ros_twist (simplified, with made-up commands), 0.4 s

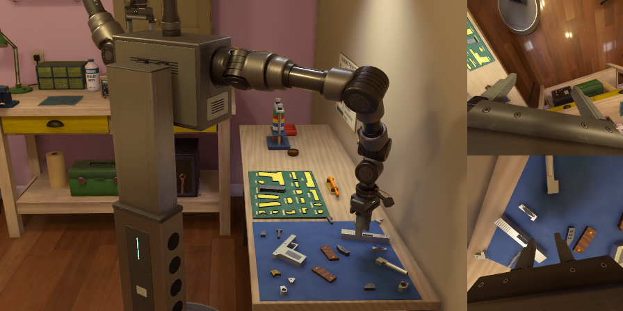R 195 -631 65, 0 1 -100, -99 15 0, 37. L 366 429 578, 0 0 -100, 0 100 0, 110. Base. Camera -1204 -1049 863, 78 51 -36, 54 -84 0

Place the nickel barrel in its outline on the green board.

right_twist: {linear: {x: -0.094, y: -0.187, z: -0.033}, angular: {x: -0.01, y: 0.00, z: -0.24}}
right_gripper: {position: 0.037}
left_twist: {linear: {x: 0.000, y: 0.000, z: 0.000}, angular: {x: 0.00, y: 0.00, z: 0.00}}
left_gripper: {position: 0.110}
cmd_vel: {linear: {x: 0.000, y: 0.000}, angular: {z: 0.000}}
